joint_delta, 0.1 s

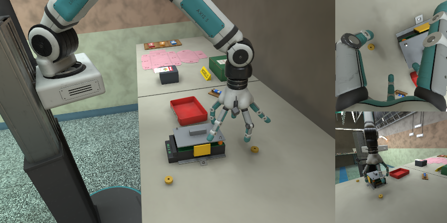R joints 41 46 91 0 43 -123, 504 -387 112, 0 0 -100, 14 99 0, 123, tips 0 -71 147, 110 -36 132, 40 55 147, -40 55 147, -109 -35 133. Torso joints 796. Base. Camera 63 -825 555, 36 77 -52, 88 -47 -9

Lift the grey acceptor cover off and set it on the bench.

R501481529500491509484t500507500i503499497m494491500r507491500l496499496 B500500500
